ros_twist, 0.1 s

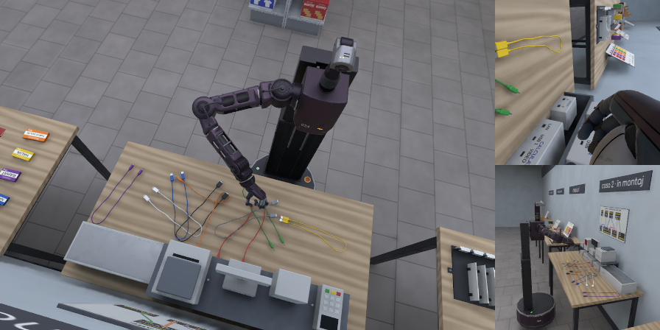R 472 -155 1026, 72 2 -69, -3 100 0, 15, tips 14 20 90, 14 59 91, 5 36 63, -8 34 55, -18 33 50. Base. Camera 849 -177 2210, -43 -4 -90, -22 97 6

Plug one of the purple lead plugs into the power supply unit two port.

twist: {linear: {x: 0.011, y: -0.009, z: -0.007}, angular: {x: 0.00, y: 0.00, z: 0.00}}
gripper: {position: 0.015}
thumb: {thumb_x: 0.000, thumb_y: 0.000, thumb_z: 0.000}
index: {index_x: 0.000, index_y: 0.000, index_z: 0.000}
middle: {middle_x: 0.000, middle_y: 0.000, middle_z: 0.000}
ring: {ring_x: 0.000, ring_y: 0.000, ring_z: 0.000}
little: {little_x: 0.000, little_y: 0.000, little_z: 0.000}
cmd_vel: {linear: {x: 0.150, y: -0.148}, angular: {z: 0.00}}
